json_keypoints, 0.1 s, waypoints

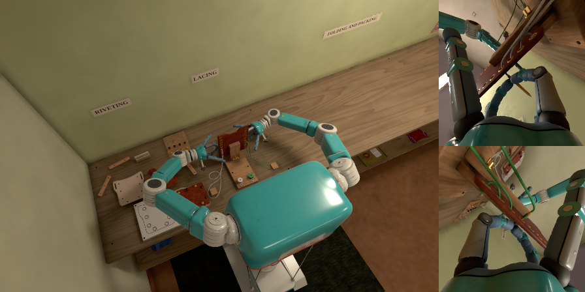R 495 -60 145, -18 97 -14, -2 14 99, 0, tips 0 -6 112, 96 0 109, 0 7 112, -96 0 109. L 499 85 146, 0 -99 -15, -1 15 -99, 0, tips 0 7 111, 91 0 113, 0 -6 111, -92 0 112. Base. Camera -244 330 1379, 51 -17 -84, -40 -92 -5
{"right": {"points": [516.9, -176.7, 161.9, 495.3, -61.3, 135.0, 494.9, -58.5, 154.8], "thumb": [0.0, -5.8, 111.5], "index": [95.6, 0.0, 109.0], "middle": [0.0, 6.9, 111.6], "ring": [-95.6, 0.0, 109.1]}, "left": {"points": [498.9, 203.5, 163.8, 499.0, 86.3, 136.2, 499.2, 83.3, 156.0], "thumb": [0.0, 6.5, 111.0], "index": [90.7, 0.0, 113.3], "middle": [0.0, -6.4, 111.2], "ring": [-91.9, 0.0, 112.4]}, "base": [0.0, 0.0, 0.000]}

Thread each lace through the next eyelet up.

{"right": {"points": [515.6, -176.1, 160.8, 494.4, -60.7, 134.0, 494.1, -57.9, 153.8], "thumb": [0.0, -4.7, 110.2], "index": [90.6, 0.0, 113.2], "middle": [0.0, 3.4, 109.4], "ring": [-91.3, 0.0, 112.6]}, "left": {"points": [498.0, 203.0, 163.3, 498.1, 85.8, 135.5, 498.3, 82.8, 155.8], "thumb": [0.0, 5.5, 110.1], "index": [93.0, 0.0, 111.3], "middle": [0.0, -3.8, 109.5], "ring": [-92.1, 0.0, 112.2]}, "base": [0.2, 0.0, 0.000]}
